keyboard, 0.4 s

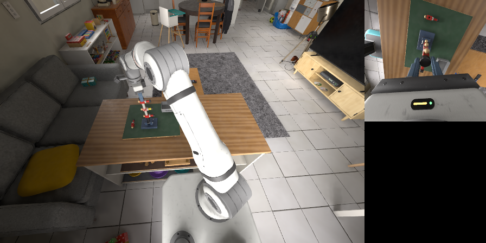R -249 541 591, 0 100 -1, -39 0 92, 28. Base. Camera 1580, 0 80 60, 100 0 0

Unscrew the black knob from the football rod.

> s1 q47 x9
